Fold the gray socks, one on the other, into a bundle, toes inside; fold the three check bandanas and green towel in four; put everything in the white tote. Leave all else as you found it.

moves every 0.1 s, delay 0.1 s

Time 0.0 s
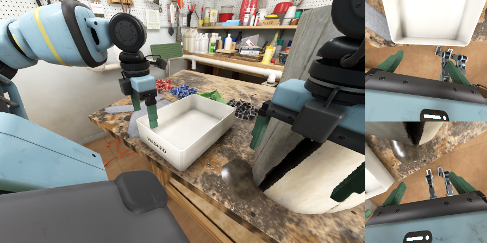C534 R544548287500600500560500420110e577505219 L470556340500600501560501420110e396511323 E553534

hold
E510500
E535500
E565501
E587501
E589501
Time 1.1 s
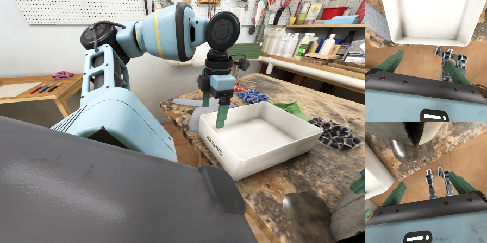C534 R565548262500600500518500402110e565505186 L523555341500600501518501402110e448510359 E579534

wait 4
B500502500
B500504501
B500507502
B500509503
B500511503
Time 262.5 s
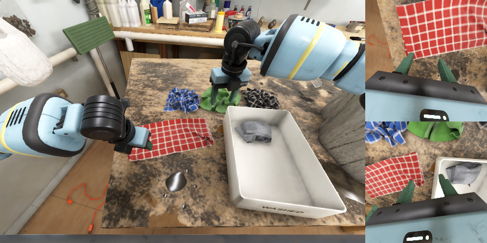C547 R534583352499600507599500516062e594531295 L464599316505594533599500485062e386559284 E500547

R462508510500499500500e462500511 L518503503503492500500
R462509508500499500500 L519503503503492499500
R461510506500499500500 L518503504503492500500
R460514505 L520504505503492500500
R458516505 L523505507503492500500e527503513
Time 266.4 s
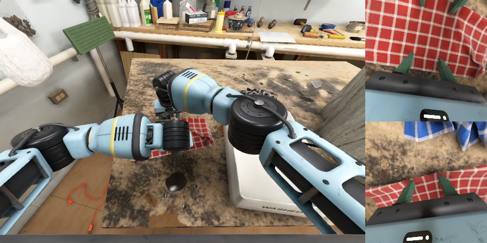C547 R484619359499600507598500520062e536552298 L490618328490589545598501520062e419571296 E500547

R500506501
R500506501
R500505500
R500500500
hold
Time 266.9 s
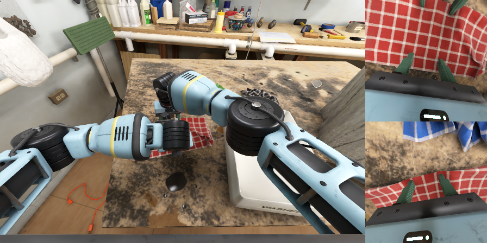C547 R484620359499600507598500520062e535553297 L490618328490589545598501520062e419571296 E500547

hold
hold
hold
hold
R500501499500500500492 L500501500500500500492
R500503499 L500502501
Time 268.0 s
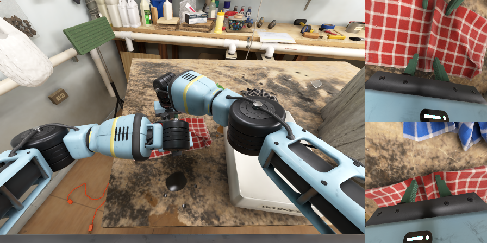C547 R485620359498600507598500520039e536553298 L490618329491589545598500520039e419571296 E500547

R500505500500500500492
L499505500500500501492
R500504500500500500492
L499505500499500500492
R500504501500500500492
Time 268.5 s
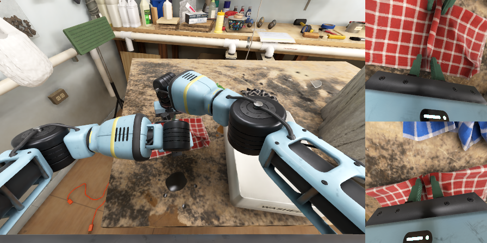C547 R484620359498600507598500520024e536553298 L490618329491589545598500520017e419571296 E500547

L499504500499500500493
R500505500500500500493
L499505500499500501495
R501505501499500500495
L499505500499500500497
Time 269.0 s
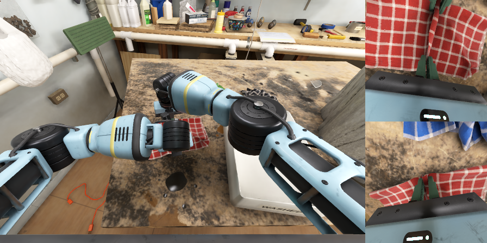C547 R484620359498600507598500521012e535553298 L490618329490589545598500520005e419571296 E500547

R500504501500500500495
hold
R501505501
hold
hold
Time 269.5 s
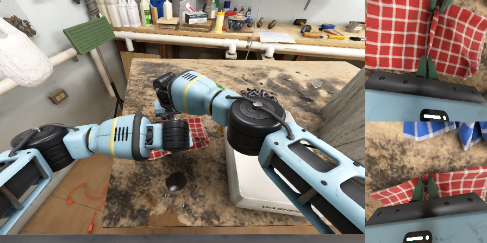C547 R484620359498600507598500521011e536553298 L490618329491589545598500520003e419571296 E500547

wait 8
R501500501 L499501501
R501494501500501499500 L499495501
R501487501 L500488501
R500481499 L500482501499500500500
R500480499 L500480500
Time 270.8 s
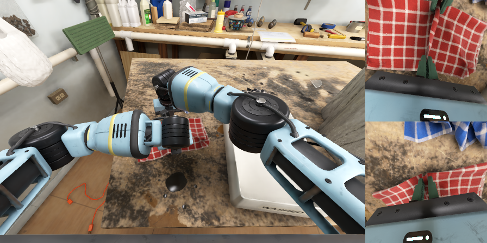C547 R485615358499600507598499520011e537550298 L490613329491589544598500520003e419569297 E500547

R500481500 L500480501
R500481500 L500481500
R500481500 L500481501
R500484500 L500485500500499501500
R500490500 L500489500e502491503
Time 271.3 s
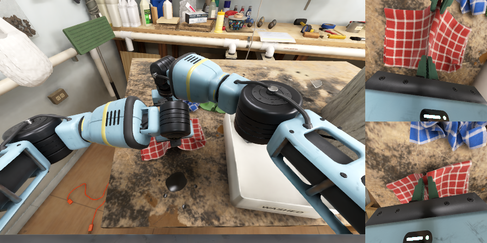C547 R485605359499600507598499520011e538544299 L490603329490589544598501520003e419565298 E500547

R500495500 L500495500500500500500
hold
hold
hold
R500492500 L500491500e499488502
R500482500 L500482500e499476505
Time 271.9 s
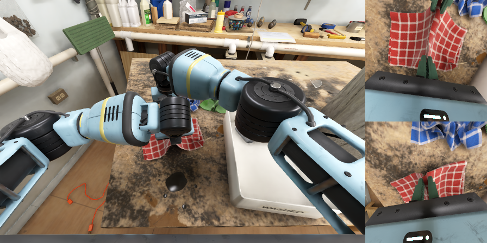C547 R485603358499600507598499520011e539543299 L490601329490589544598501520003e419561299 E500547

R500473499500501500500 L500473500500501500500e498465506
R500471498 L500470499e498466504
R500468499500501501500 L500467500500501500500e497463502
R500470499 L500469499500501500500e498468501
R500472499 L500471499500501500500e498476500
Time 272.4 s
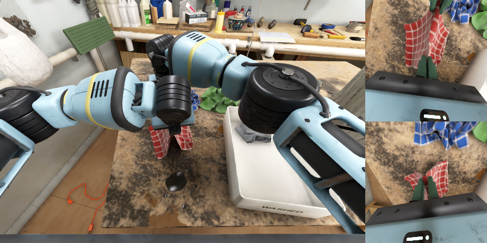C547 R485590358499600507598500518011e539536299 L490588329491589544598500519003e418547301 E500547

R500471498499502500500 L500472499500502500500e499476499
R502472498500506500500 L501472499500506500500e495471497
R506473498500510500500 L503472497500510500500e493475496
R511472497500512500500 L504472496500512500500
R515472495500513500500 L505472495500513500500
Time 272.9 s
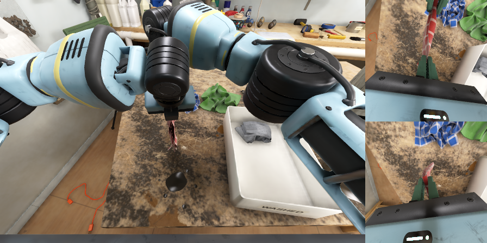C547 R486573357499600507600500508011e541527298 L491571327496589545600500508003e416531300 E500547

R519473494499514500500 L506473495500513500500
R523473494499514500500 L507473494500514500500
R525476493500513500500 L508475494500514500500
R526478492500513500500 L508478494500513500500
R527482492500513500500 L509482495500513500500
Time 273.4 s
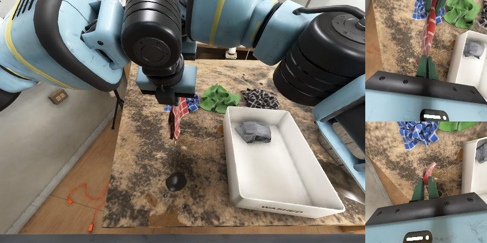C547 R498559354501600507598500482011e555518298 L494557324508589545598500482003e415526298 E500547

R527485492499513500500 L510485496500513500500
R526489492499513500500 L510489498500513499500
R525493493500513500500 L509493498500513499500
R524496493500513499500 L510496499501513499500
R524497492500513499500 L512497500501514499500
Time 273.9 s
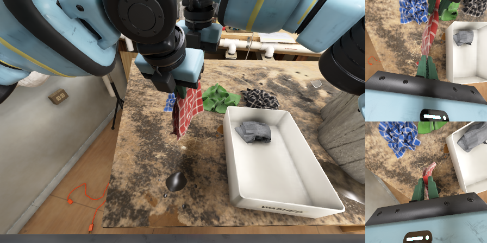C547 R512553350503600507591500459011e569515297 L499550322519589542591500459003e416525298 E500547

R525498492501513499500 L513498500501514500500
R526498492501513499500 L514498500501513500500e503500501
R526498492500513499500 L515498500501513499500
R527498491500514500500 L516498500501513499500
R527498491501514500500 L517498501501513499500
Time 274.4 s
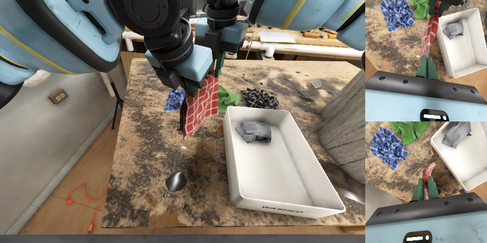C547 R526551345506600507578499438011e583514294 L507549322530588537578500437003e418526299 E500547

R528498491501513499500 L518499501500513499500
R528499491500513499500e523496490 L518499500500513499500
R527499490500513499500 L519499500501514499500
R527499490500513499500 L519499500501514499500
R528499491500513499500 L520499501501513499500
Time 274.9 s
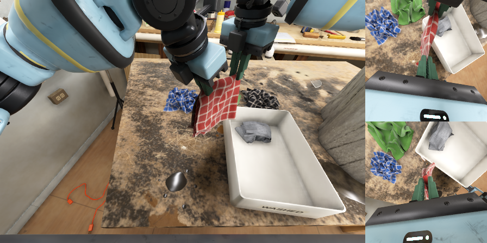C547 R539550341508599506562500422011e594513290 L516548323539587530562500422003e423528300 E500547

R528500491500513499500 L520499501501513499500
R528500490501513499500e521494485 L521500500501513499500
R530500489501513499500e522491482 L523500501501513498500
R531500488500513499500e522494482 L525501502501513498500
R532501488500513498500 L528501503501513498500
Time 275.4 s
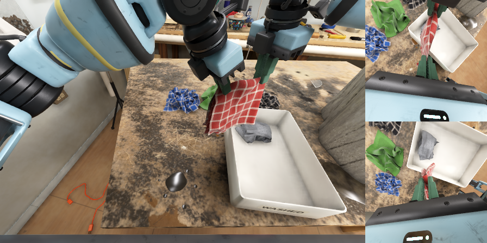C547 R556550335512599505539500408011e608510281 L528548323547586520538500408003e433531302 E500547

R533503488500513498500 L529503504500513498500
R533503488500513498500 L530502505500513498500
R533503488500513498500 L529503504501513498500
R531503489500513498500 L528504503501513498500
R528504490500513498500 L526504504501513498500
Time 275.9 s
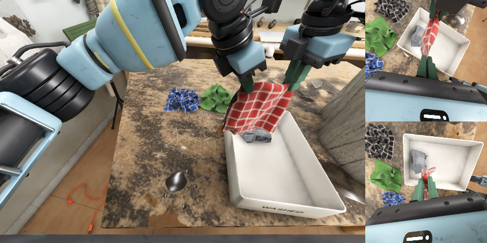C547 R574552328516599502515499401010e619513272 L544549325553584507514500401003e448534301 E500547

R524505492500513498500 L524504504501513498500e526500496
R521506494500513499500 L521506503501512499500e523500495
R517509495500510499500 L517510503501509499500e520503496
R514515497500507499500 L514515502500507499500
R511524498500504499492 L511523502500505499500
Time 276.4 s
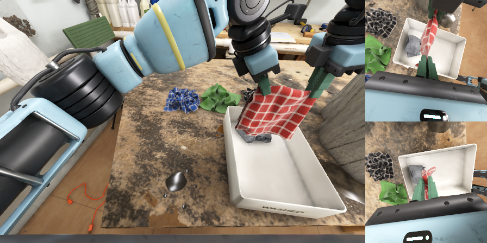C547 R585555324519598498493500400010e625516267 L555553327556583497493500400003e460536299 E500547

R509531498500503500500e508511495 L509530502500503500500
R507528499500503500500e507509495 L506529501500502500500
R504520500e504507498 L504521500500502500500
R501511500 L502511500
hold
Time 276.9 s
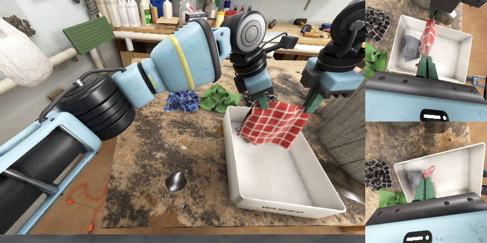C547 R589568324519598497488500401003e628521266 L559566327556583493488500401003e462542299 E500547

hold
hold
hold
R500505500500501501500 L500506500500501501500
R500510500501501502500 L500513500500501502500
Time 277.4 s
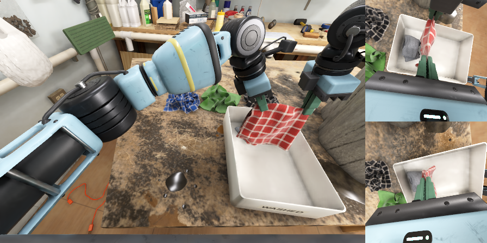C547 R589569324519598497488500401003e628521266 L559567327556583493488500401003e462543299 E500547

R501514500501500502500 L500519499500500502500
R500515499500500503500 L499520499501500503500
R499515498500501503500 L499519498501500503500
R499514496501501503500 L499517497500501503500
R499513491501500503500 L499515492500501503500
